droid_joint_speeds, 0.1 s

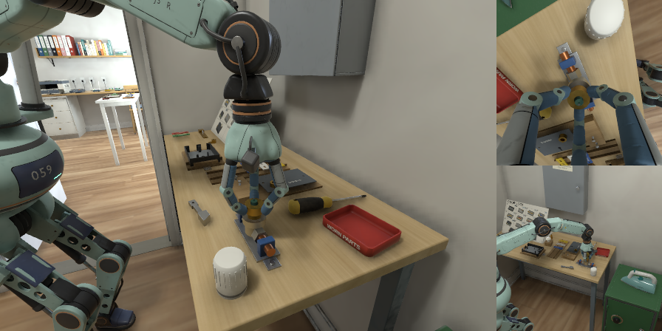R joints 19 62 46 3 63 -168, 622 -220 74, 0 -1 -100, -85 53 0, 28, tips 0 -23 147, 19 10 147, -19 11 146. Torso joints 241. Camera 622 -576 296, -2 92 -38, 100 1 -3

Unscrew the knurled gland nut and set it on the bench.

[0.01, -0.12, 0.02, 0.00, 0.10, 0.00, 0.91, 0.000, 0.000, 0.000, 0.000, 0.000, 0.000, 0.000, 0.000, 0.000, 0.000]
